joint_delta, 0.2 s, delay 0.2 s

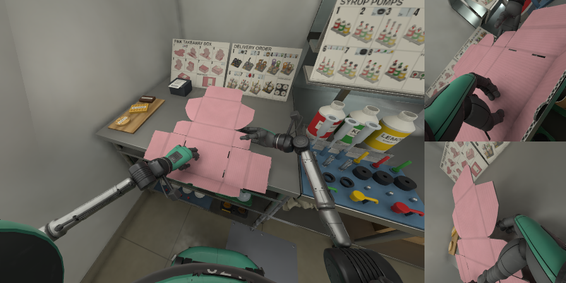R joints 23 13 -8 84 74 -59 45, 564 -53 87, -4 99 -9, 89 -1 -46, 96, tips 15 -12 123, 21 106 124, 4 106 125, -13 107 122, -28 104 102. L joints -1 50 -26 124 15 -31 16, 445 149 15, 43 -9 -90, -72 56 -40, 26, tips 16 -30 123, 23 -70 124, 6 -71 125, -9 -40 64, -21 -40 58. Torso joints 274. Base. Head 7 42. Camera 118 17 508, 67 9 -73, 12 -99 -1

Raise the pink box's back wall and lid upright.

R517509458490503532521500t500500500i500500500m500500499r500500500l500500500 L502497497492500503498508t500507502i500498500m500500500l500500499 B500500500
